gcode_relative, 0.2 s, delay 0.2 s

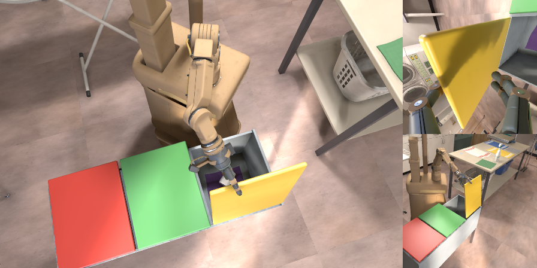R 337 -364 996, 68 -33 -65, -47 48 -74, 74, tips 0 -46 122, 10 43 123, -10 43 123. Camera 315 -516 1780, -16 29 -95, 88 47 0

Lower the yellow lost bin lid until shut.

G91 G1 X-32.4 Y27.9 Z-21.9 A3.6 B0.1 C1.9 S72.7
M100 (thumb) 0.0 -11.6 -0.1
M100 (index) 0.0 8.1 0.0
M100 (middle) 0.0 6.9 0.0
